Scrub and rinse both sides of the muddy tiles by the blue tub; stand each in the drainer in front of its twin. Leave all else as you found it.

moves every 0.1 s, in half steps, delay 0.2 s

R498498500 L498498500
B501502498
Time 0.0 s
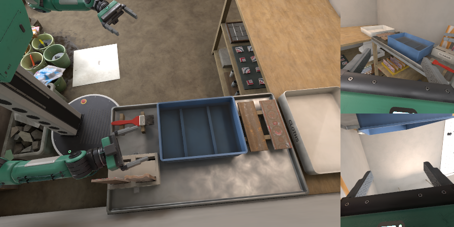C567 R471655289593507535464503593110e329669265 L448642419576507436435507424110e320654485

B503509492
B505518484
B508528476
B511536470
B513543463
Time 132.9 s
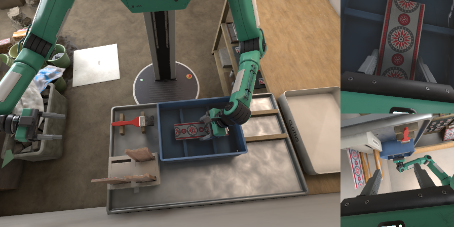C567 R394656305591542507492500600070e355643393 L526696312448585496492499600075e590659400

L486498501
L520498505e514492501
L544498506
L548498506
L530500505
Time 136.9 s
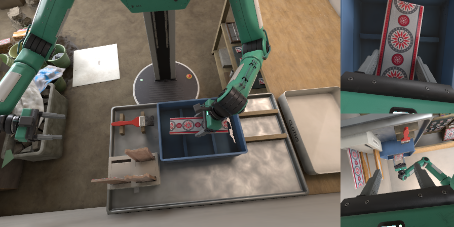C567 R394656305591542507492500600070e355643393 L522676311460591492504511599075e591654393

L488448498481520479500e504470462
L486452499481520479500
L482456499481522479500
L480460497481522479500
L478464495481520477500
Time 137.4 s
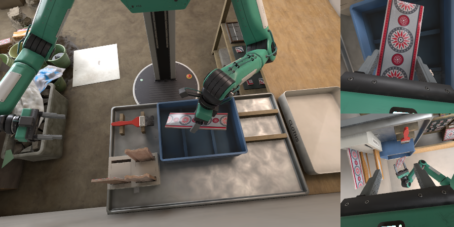C567 R394656305591542507492500600070e355643393 L518663310477595481528525593075e592647383

L474466495481520477500
L472470495481520479500
L472474495481520479500
L470474495481522479500
L468476493481522479500
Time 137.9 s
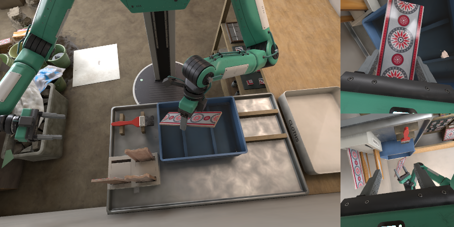C567 R394656305591542507492500600070e355643393 L511655308493594466552532579075e588641373

L468476493481520477500
L466476493481520477500
L466476493481520479500
L466476493481522479500
L464478491481522479500e477468469
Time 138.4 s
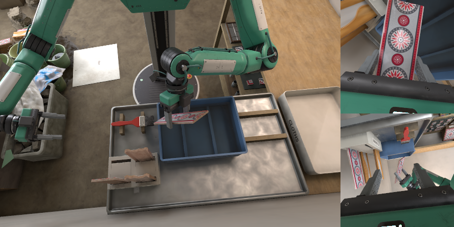C567 R394656305591542507492500600070e355643393 L502649306504587450573531561075e582635365

L458478490481520479500
L449480486481520477500
L439484482481522477500
L431486477481522479500
L425492473483518483500e437474470
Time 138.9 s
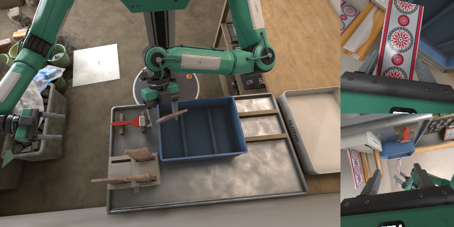C567 R394656305591542507492500600070e355643393 L489644302510575434589523539075e574627357

L421498471485514485500e431474473
L419502469487514486500e427480479
L421504469490512488500e425482483
L421504469490512488500
L423502471490512488500
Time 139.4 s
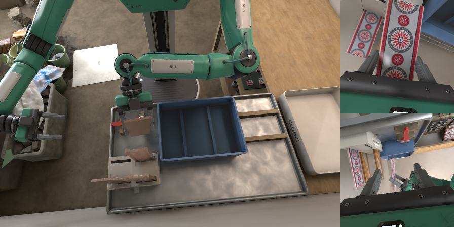C567 R394656305591542507492500600070e355643393 L468644294510563423597511522075e556621349

L423504471490512488500
L427506469490512490500e428482497
L447512468492510492500
L467518467496506494500
L487522468
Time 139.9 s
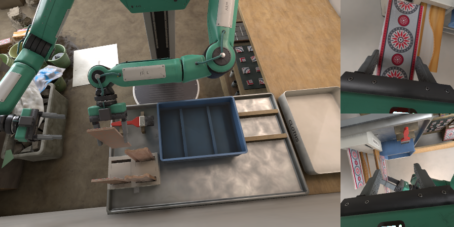C567 R394656305591542507492500600070e355643394 L446646285508553416599502511075e535616348

L501524472
L507524476
L507520480
L505514486
L504508492
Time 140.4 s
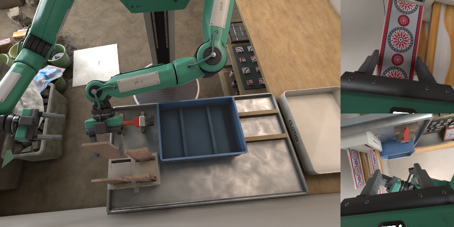C567 R395656305591542507492500600070e355643394 L444653276508552415600500509075e529617349

L502502498498502500500
hold
L504496502
hold
hold
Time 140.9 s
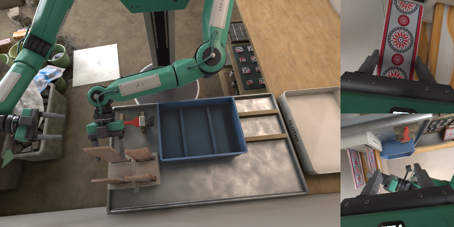C567 R394656305591542507492500600070e355643394 L444655274507552415600500508075e529618349

hold
hold
L502494504
hold
hold
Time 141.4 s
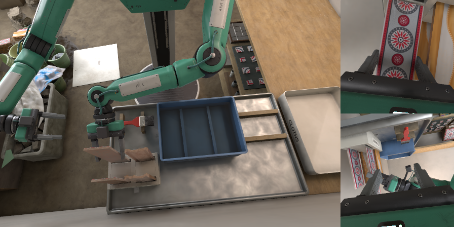C567 R394656305591542507492500600070e355643394 L444655274507552415600500508075e529618349

hold
L502498502
L502502502
L502506502
L502506504
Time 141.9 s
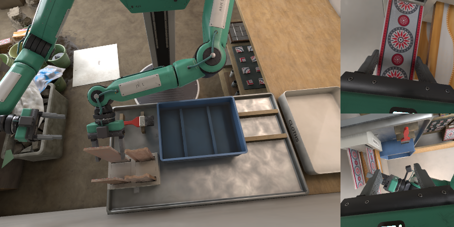C567 R394656305591542507492500600070e355643394 L444655274507552415600500508075e529618349

L502506504
L502506502e494498500
L502506502e494498500
L502506504e494502502
L502508504
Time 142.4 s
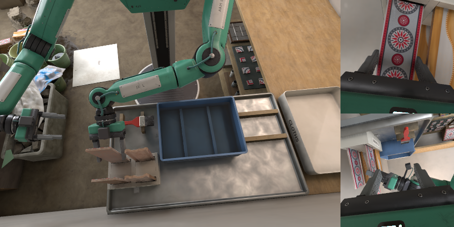C567 R394656305591542507492500600070e355643394 L444658274507552415600500509075e529618350

L502506502
L502504504
hold
hold
hold
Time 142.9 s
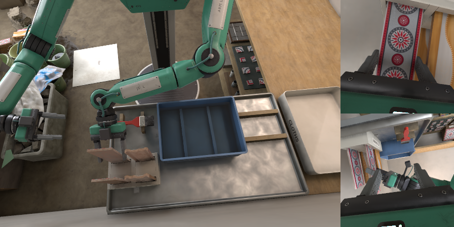C567 R394656305591542507492500600070e355643394 L444660274507552415600500508075e528619350

L502504502
L502516502
L502530502
L502536502
L502534504
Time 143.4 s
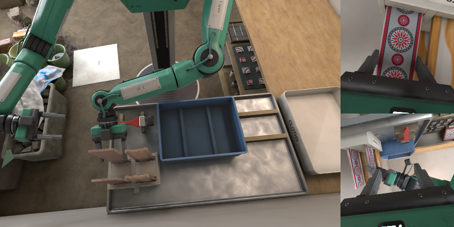C567 R394656305591542507492500600070e355643394 L444663274507552415600500509075e528620351

L502528504
L500516502
L502506502e490498500
L502500504e494494498
L502498504500500500510
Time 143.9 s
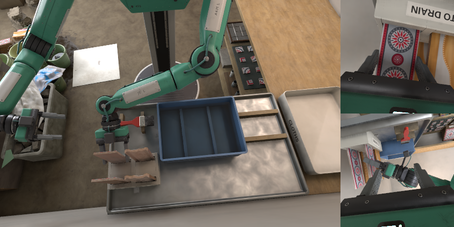C567 R394656305591542507492500600070e355643394 L444671274507552415600500508075e526624353

L502498504500500500508
hold
L502498502
hold
hold
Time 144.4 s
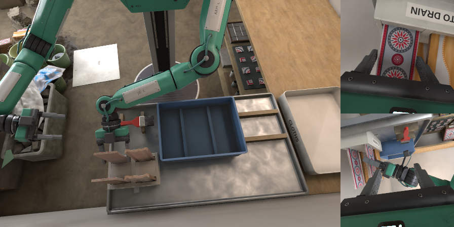C567 R394656305591542507492500600070e355642394 L444671274507552415600500508083e526624353

hold
L500492510
L499486522
L499478538
L498470552
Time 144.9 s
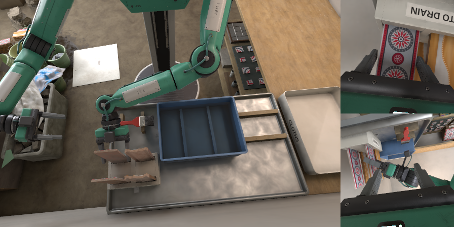C567 R394656305591542507492500600070e355642394 L444670275507552415600500508083e527624353

L498462562e514498495
L501456566e514494493
L513450566e522494493
L523440567e530490491
L531434567e532488491
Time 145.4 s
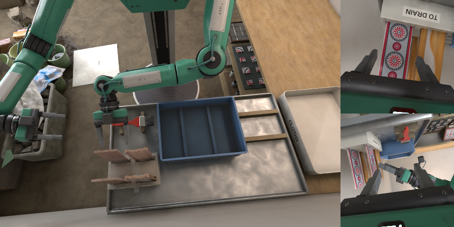C567 R394656305591541507492500600070e355643394 L443663289507552415600500508083e531624352

L536434561500498500500e532488491
L530448545e522490493
L519466529e512492496
L509482516
hold
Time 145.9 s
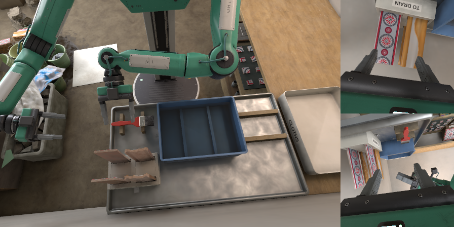C567 R395656305591542507492500600070e355643393 L451646305507552415600500509083e540621349

L502498502
hold
hold
hold
hold
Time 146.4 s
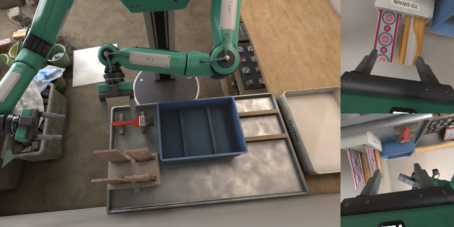C567 R394656305591542507492500600070e355643393 L452645306508552415600500509083e541621349

hold
hold
hold
hold
hold
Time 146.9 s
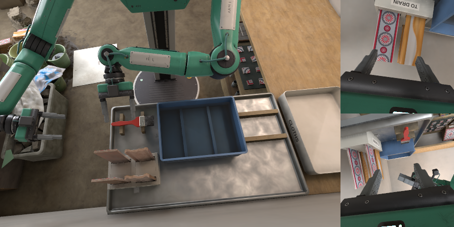C567 R394656305591542507492500600070e355643393 L452645306508552415600500509083e541621349

hold
hold
hold
hold
hold
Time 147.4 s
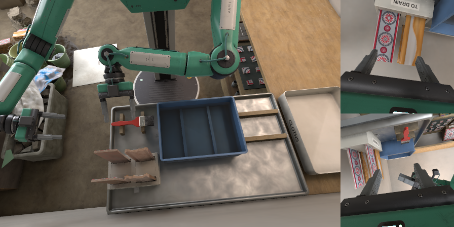C567 R394656305591542507492500600070e355643393 L452645306508552415600500509083e541621349

hold
hold
hold
hold
hold
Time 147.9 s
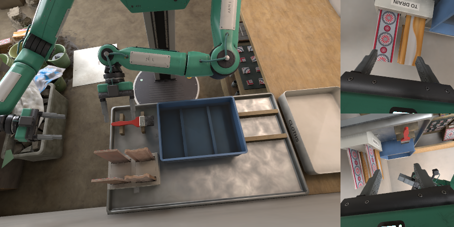C567 R394656305591542507492500600070e355643393 L452645306508552415600500509083e541621349

done
